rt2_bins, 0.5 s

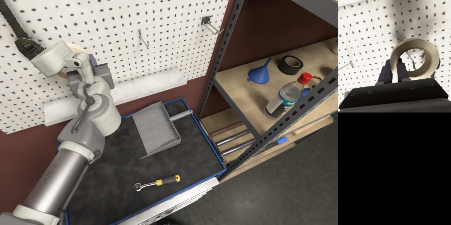R 411 578 1425, 70 69 -16, -70 71 0, 18. Camera 116 238 1766, 54 16 -83, 35 -93 5

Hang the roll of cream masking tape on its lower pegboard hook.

0 134 134 102 135 120 129 254
